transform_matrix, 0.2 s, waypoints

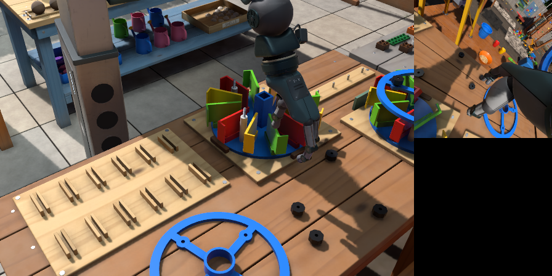R 155 -634 145, -2 17 -98, 13 -98 -17, 76, tips 15 4 125, 21 95 126, 4 94 125. Base. Camera -264 -1157 680, 33 70 -64, 91 -42 0
matrix: 0.992 0.127 -0.025 0.155 0.129 -0.977 0.171 -0.634 -0.002 -0.173 -0.985 0.145; gripper: 0.076; thumb: 0.015 0.004 0.125; index: 0.021 0.095 0.126; middle: 0.004 0.094 0.125
base: 0.000 0.000 0.000

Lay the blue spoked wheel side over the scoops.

matrix: 0.998 0.060 -0.010 0.109 0.060 -0.991 0.123 -0.667 -0.003 -0.123 -0.992 0.144; gripper: 0.061; thumb: 0.015 0.008 0.125; index: 0.021 0.090 0.126; middle: 0.004 0.093 0.125
